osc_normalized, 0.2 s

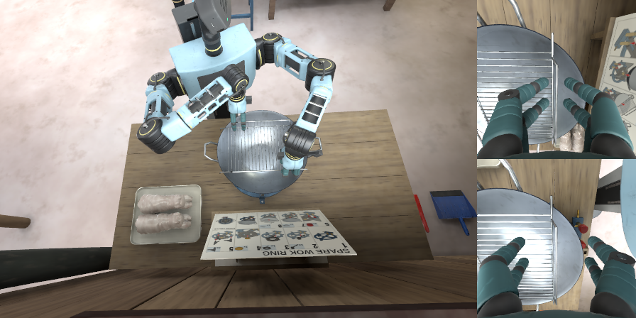R 277 1 1053, 0 0 -100, -93 36 0, 93, tips 18 -54 131, 19 54 131, -19 54 131, -19 -55 131. L 545 85 1053, 0 0 -100, 93 -36 0, 22, tips 19 19 131, 19 -19 131, -19 -19 131, -19 19 131. Base. Camera 734 -143 1831, -34 9 -93, 38 92 -5

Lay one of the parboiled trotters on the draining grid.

[0.001, 0.012, 0.000, 0.000, 0.000, 0.000, -0.66, 0.000, 0.000, 0.000, 0.000, 0.000, 0.000, 0.000, 0.000, 0.000, 0.000, 0.000, 0.000, 0.001, 0.012, -0.001, 0.000, 0.000, 0.000, 0.60, 0.000, 0.000, 0.000, 0.000, 0.000, 0.000, 0.000, 0.000, 0.000, 0.000, 0.000, 0.000, -0.013, -0.050, -0.011]
